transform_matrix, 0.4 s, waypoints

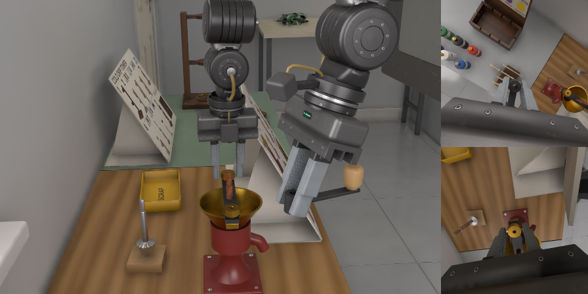R 491 -64 195, 0 0 -100, -100 8 0, 34. L 478 296 317, 35 7 -94, 19 -98 0, 23. Base. Camera 659 834 618, -16 -91 -38, -98 18 -3
right matrix: -0.077 -0.997 0.003 0.491 -0.997 0.077 0.000 -0.064 0.000 -0.003 -1.000 0.195; gripper: 0.034
left matrix: 0.918 0.192 0.346 0.478 0.181 -0.981 0.066 0.296 0.352 0.002 -0.936 0.317; gripper: 0.023
base: 0.000 0.000 0.000

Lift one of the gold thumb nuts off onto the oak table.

right matrix: -0.878 -0.478 0.001 0.491 -0.478 0.878 -0.002 -0.064 0.000 -0.002 -1.000 0.195
left matrix: 0.919 0.192 0.345 0.477 0.181 -0.981 0.066 0.296 0.351 0.002 -0.936 0.317; gripper: 0.000
